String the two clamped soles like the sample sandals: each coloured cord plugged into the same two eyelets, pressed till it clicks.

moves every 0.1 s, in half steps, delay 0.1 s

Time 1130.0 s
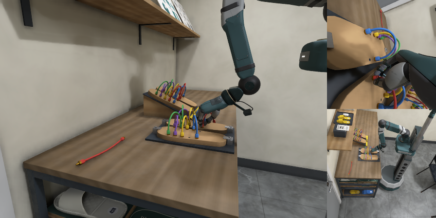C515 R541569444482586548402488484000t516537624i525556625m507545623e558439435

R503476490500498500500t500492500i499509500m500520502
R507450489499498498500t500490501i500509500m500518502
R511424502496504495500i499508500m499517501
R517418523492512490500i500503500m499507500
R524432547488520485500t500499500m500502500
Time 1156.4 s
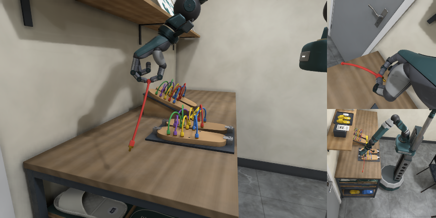C515 R489521391502600497400502497001t518533607i520554608m507545563e574404401

R609494519503500484500
R609494528503502484500
R606496533504502482500
R605496536504502482500
R606494538503504484500
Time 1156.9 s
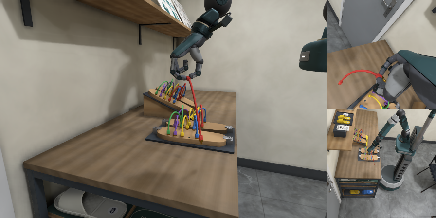C515 R519519397516599500401516497001t518533607i520554608m507545563e589392403

R603494543503506484500
R599494549503508484500
R587496555501512485500
R567498560500516487500
R549498563500516489500
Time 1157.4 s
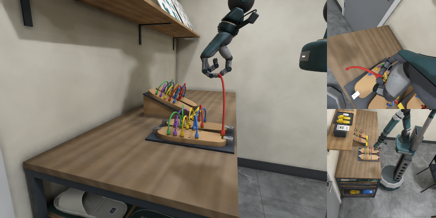C515 R546518410529596499404529506001t518533607i520554608m507545563e605384408

R539500558501516491500
R532510558502514493500
R527522560503510497500
R521534563506504498500
R517544562507500502500
